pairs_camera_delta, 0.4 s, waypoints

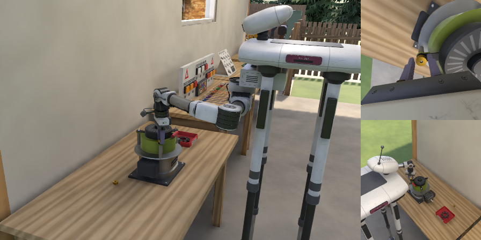R -93 95 1581, -4 94 33, -30 -32 90, 33. Base. Camera 850, 3 -94 -33

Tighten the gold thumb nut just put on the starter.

position x=+0 y=+0 z=+0 rotation rx=+0.1 ry=+0.6 rz=+0.3 grip=-21
